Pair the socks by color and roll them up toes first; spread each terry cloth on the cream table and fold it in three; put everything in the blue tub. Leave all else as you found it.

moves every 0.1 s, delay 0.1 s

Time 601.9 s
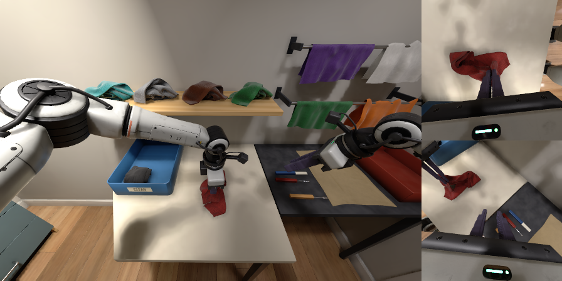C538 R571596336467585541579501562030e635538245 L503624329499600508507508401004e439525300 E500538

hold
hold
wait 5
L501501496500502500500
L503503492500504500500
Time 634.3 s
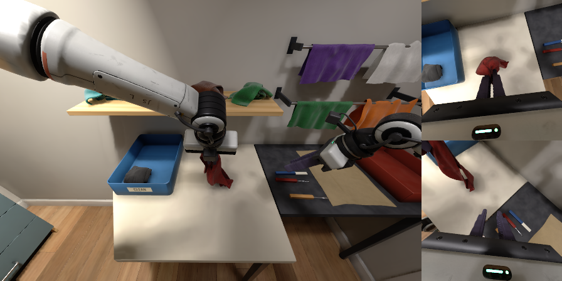C538 R571596336467585541579501562030e635538245 L501587337503590544600500493007e436494287 E500538

L494461503508501499500
L494461502507501500500
L493461500507502500500e487482481
L492461499507502499500e485483479
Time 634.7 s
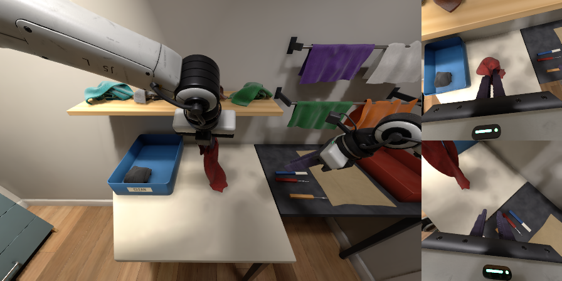C538 R571596336467585541579501562030e635538245 L499570338505584554600500491007e430486280 E500538

L491461499507502499500
L490461499507502500500
L491461500507502500500
L491462499506502499500
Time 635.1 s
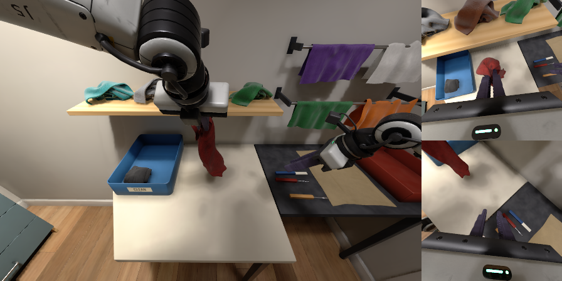C538 R571596336467585541579501562030e635538245 L494552337508577563599500487007e422480271 E500538

L490461499506502499500
L490461499506502499500e485493481
L491462498504502500500
L491461498503502500500
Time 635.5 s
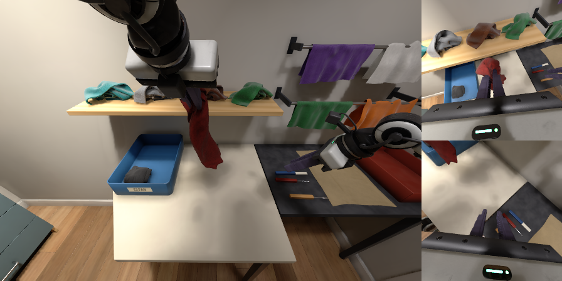C538 R571596336467585541579501562030e635538245 L490535337511571569599499484007e414477263 E500538

L491461498503502500500
L491462498503502499500
L491462498503502499500e488504495
Re500496500 L491462498503502500500e489505498
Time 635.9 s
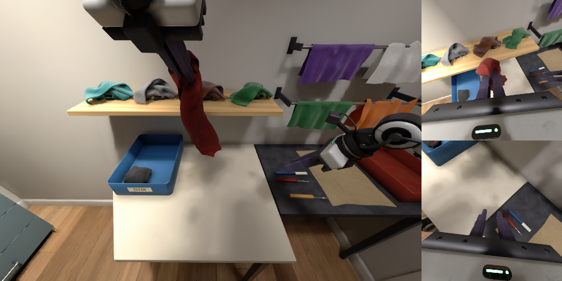C538 R571596336467585541579501562030e635538245 L486518336514568572598499481007e409476258 E500538

L490463498503502500500
L491463498503501500500
L493469498502501499500
L495479499502501499500
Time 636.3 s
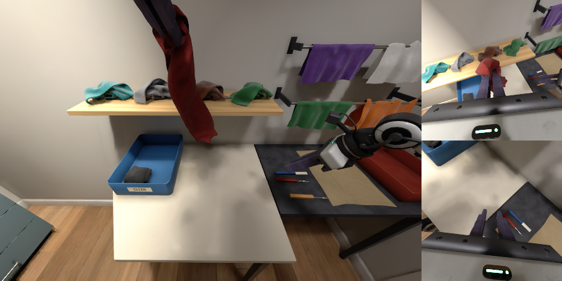C538 R571596336467585541579501562030e635537245 L482501335516565574598500479007e405477256 E500538

L497489500e497502501
hold
hold
hold
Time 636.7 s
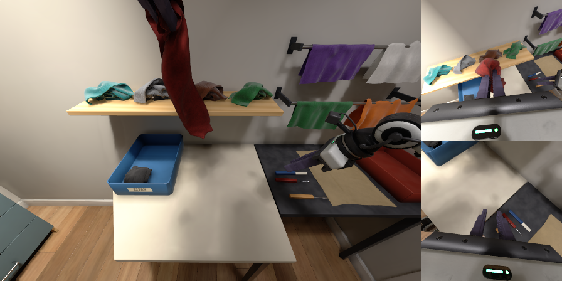C538 R571596336467585541579501562030e635537245 L481497334517564575598499479007e404478255 E500538

hold
hold
hold
L500500500
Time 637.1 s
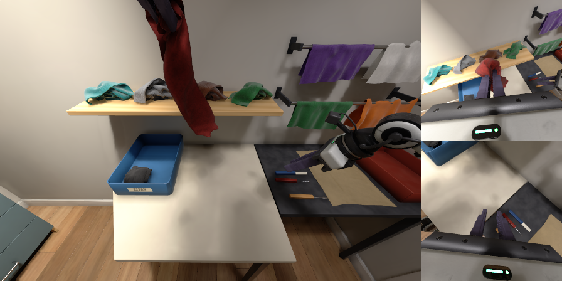C538 R571596336467585541579501562030e635537245 L481497334517564575598499479007e404478255 E500538

hold
hold
hold
hold
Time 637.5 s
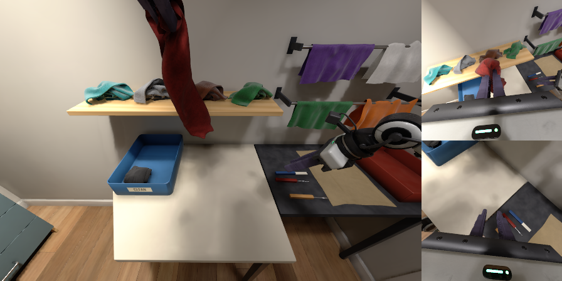C538 R571596336467585541579501562030e635537245 L481497334517564575598499479007e404478255 E500538

hold
hold
hold
hold
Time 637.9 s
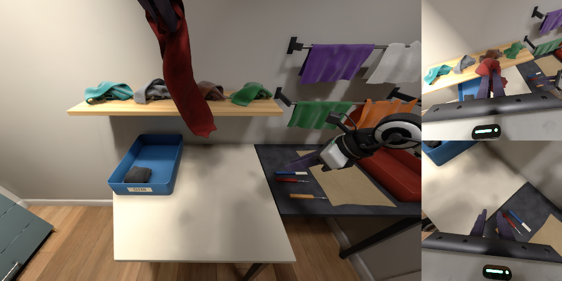C538 R571596336467585541579501562030e635537245 L481497334517564575598499479007e404478255 E500538

hold
hold
hold
hold
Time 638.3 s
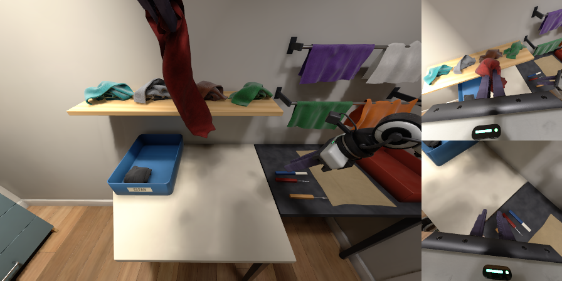C538 R571596336467585541579501562030e635537245 L481497334517564575598499479007e404478255 E500538

hold
hold
hold
hold
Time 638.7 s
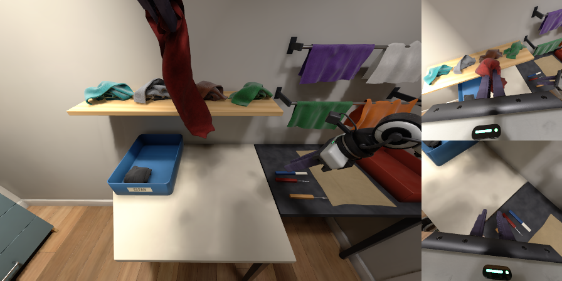C538 R571596336467585541579501562030e635537245 L481497334517564575598499479007e404478255 E500538

hold
hold
hold
hold
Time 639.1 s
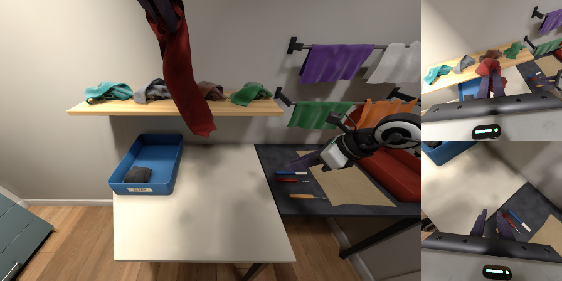C538 R571596336467585541579501562030e635537245 L481497334517564575598499479007e404478255 E500538

R499501502501498499500
R496502504503495497500
R494503506506492496500
R491504508508488495500e499505506
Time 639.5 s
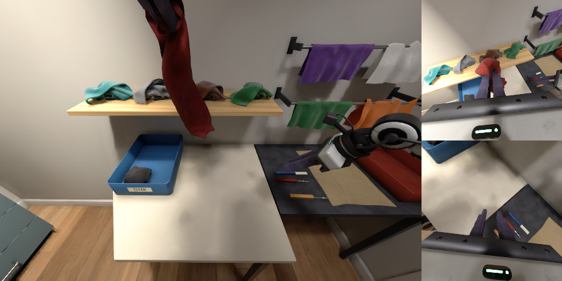C538 R570596337467584542575496566030e634537246 L481497334517564575598499479007e404478255 E500538

R488505511509485493500e498508510
R485506513511482492500e497507511
R481506514514479491500e496509511 Le500500500
R477507514516477490500e495513511 L500499500500501500500
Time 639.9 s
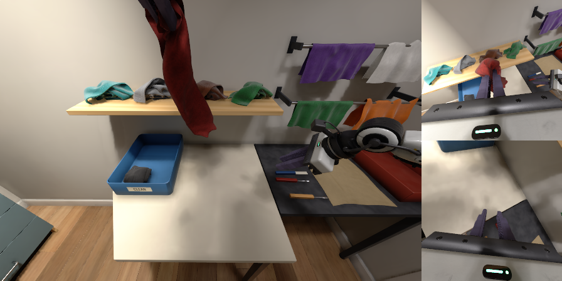C538 R564598343465581547555477580030e633539250 L481497334517564575598499479007e404477255 E500538

R474508514517475489500e494514513 L500500500
R470508514519473489500e494516512
R466507514522472489500e492519513
R463506512524471488500e491523512
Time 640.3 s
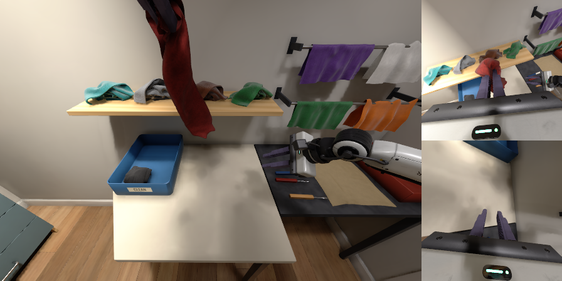C538 R552602349458574553515448584030e630545256 L481497335517564575598499478007e404478255 E500538

R462505509525471488500e490526510
R461505507527472489500e490530506
R460504505529473489500e489532504
R461502502531475488500e488534501
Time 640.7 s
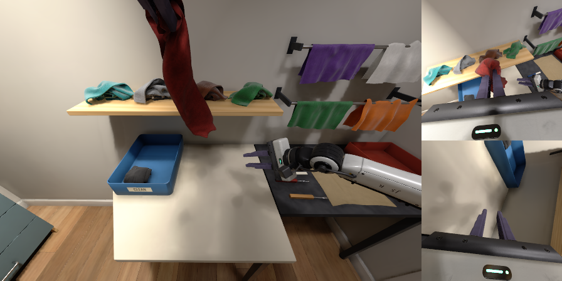C538 R534604353445560559472421554030e626557261 L481497335517564575598499478007e404478255 E500538

R464500500532478488500e487535497
R468500498532480489500e487535493
R473499497532483489500e487535490
R478499496532487489500e486535486
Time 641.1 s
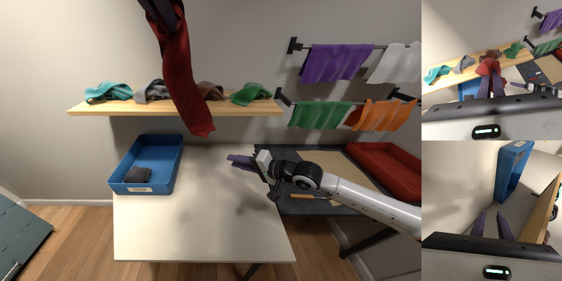C538 R519605353434541563447415499030e620572260 L481497335517564575598499478007e404478255 E500538

R482498495532490488500e486533483
R487499494531492488500e486531480
R493500494529495488500e486529478
R497501494527498488500e486526477
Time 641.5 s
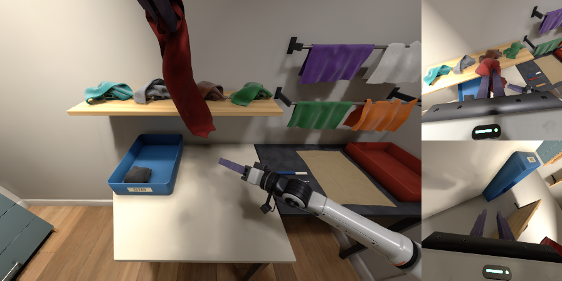C538 R512604350430521568437438454030e614586253 L481497335517564575598499478007e404478255 E500538

R500501494525500488500e487524476
R502502494523501488500e487521477
R504503494520502489500e488518478
R506504494517502490500e489514479
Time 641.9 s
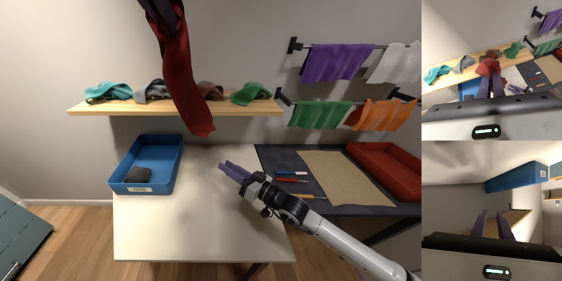C538 R512605348433508573428471437030e609596243 L481497335517564575598499478007e404478255 E500538

R506504495514503490500e491511481
R506504496512503491500e492509484
R505504496510502493500
R504503497507502495500
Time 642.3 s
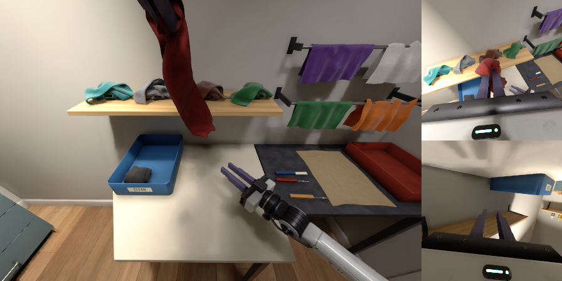C538 R515607345436502577423495436030e605601235 L481497335517564575598499478007e404478255 E500538

R502502498504501497500
hold
hold
hold
hold
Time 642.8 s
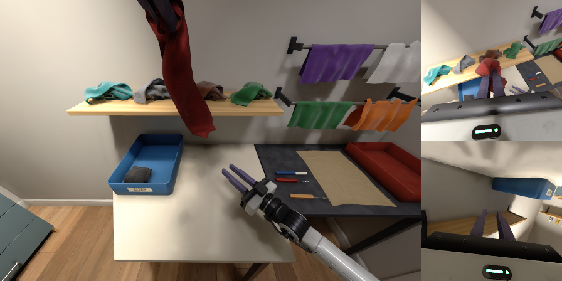C538 R516607345437500578422501437030e604603232 L481497335517564575598499478007e404478255 E500538

hold
R500500500500500500540 L502501501500503500500
R500500500500500500540 L504503504500507500500
R500500500500500500540 L506506506500510500500
R500500500500500500540 L507508508500513500500
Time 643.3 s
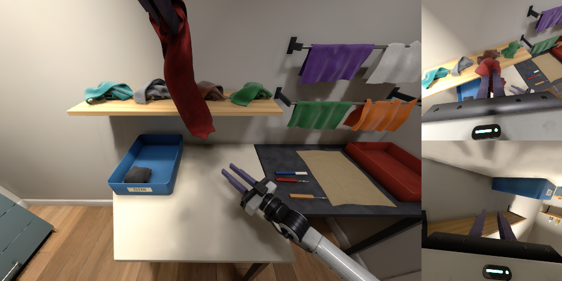C538 R516607345437500578422501437044e604603232 L482498336522564573596500472007e403479257 E500538

R500500500500500500540 L509509508500515500500
R500500500500500500530 L509509508500515500500
L508509507500514500500
L508509507501514500500
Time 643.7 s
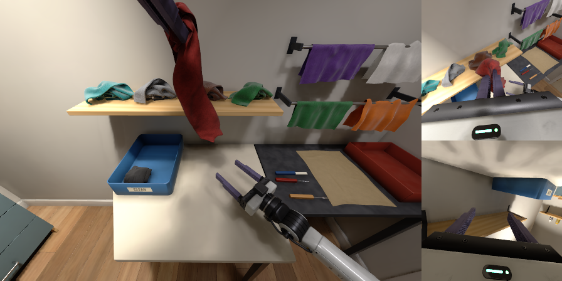C538 R516607345437500578422501437100e604603232 L486502339537564567588500452007e399485262 E500538

L509510507501514500500
L509511508500514500500
L509512507500515500500
L509512507500515500500
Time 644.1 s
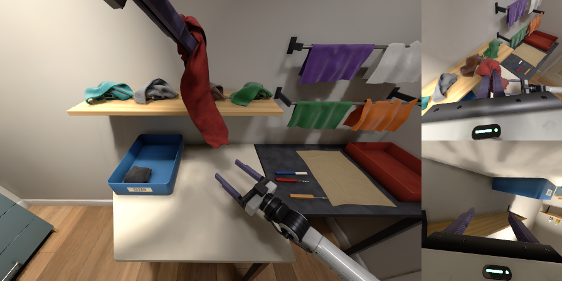C538 R516607345437500578422501437100e604603232 L490507342550564558575500434007e396492267 E500538

L508512506500514500500
L509512506500514500500
L509513506500515500500
L509514506500515501500
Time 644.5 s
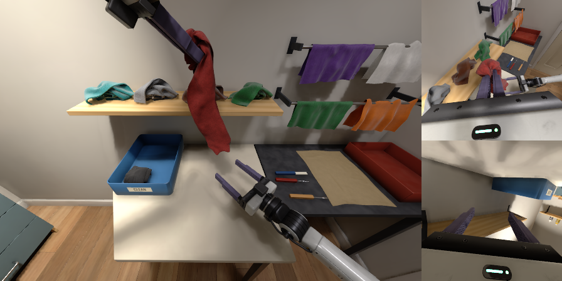C538 R516607345437500578422501437100e604603232 L494512345562564545559500419007e396499274 E500538

L508515506500514501500
L508515506500514501500
L509515506500514501500
L509516505500514500500
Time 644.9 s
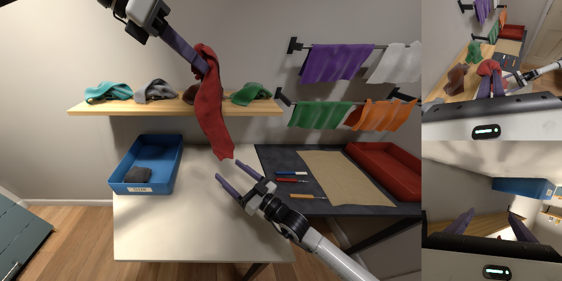C538 R516607345437500578422501437100e604603232 L497519348569566531540501408007e399505281 E500538

L509517505500514500500
L508517506500514501500
L508518506500515501500
L508517505499514501500
